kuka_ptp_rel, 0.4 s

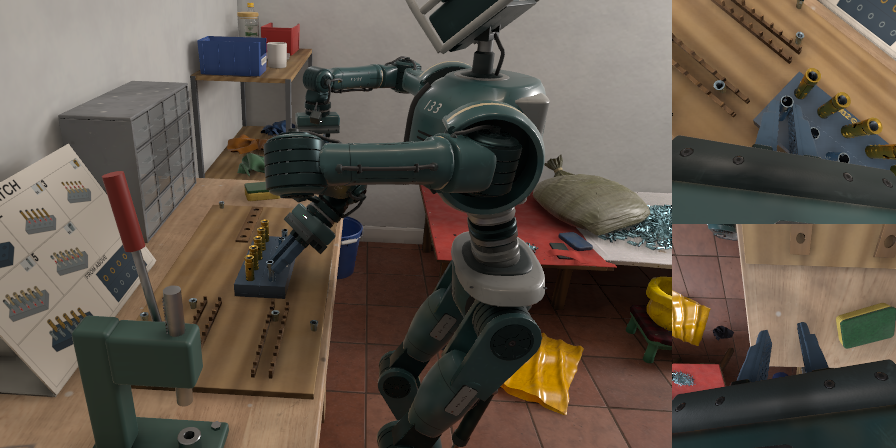R joints 89 78 -86 121 -88 93 -62, 367 -338 134, 0 0 -100, 97 25 0, 32. L joints 95 22 -119 129 -134 103 -38, 405 144 74, 63 37 -68, 50 -87 0, 13. Torso joints 430. Base. Camera 252 1066 598, 4 -90 -42, -100 -5 3

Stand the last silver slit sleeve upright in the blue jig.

R: PTP_REL {A1 3.11, A2 0.03, A3 -3.39, A4 -0.04, A5 0.38, A6 -0.63, A7 -0.07}
L: PTP_REL {A1 0.90, A2 -5.42, A3 -5.84, A4 -1.18, A5 -0.96, A6 0.51, A7 6.39}
L: GRIP(0.0)
